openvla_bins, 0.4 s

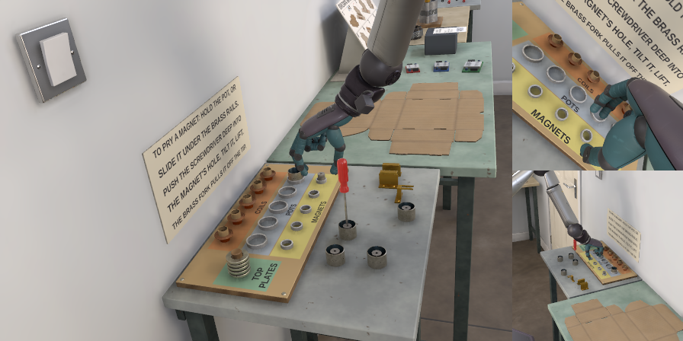R 128 -5 1037, 7 89 46, -98 -3 20, 44, tips 15 18 124, 24 76 126, 6 77 125, -10 40 66, -21 39 60. Base. Camera 554, -15 -88 -44

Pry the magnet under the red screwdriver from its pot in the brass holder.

146 139 88 127 108 128 116 128 128 128 128 128 128 128 128 128 128 128 128 128 128 128 128 128 128
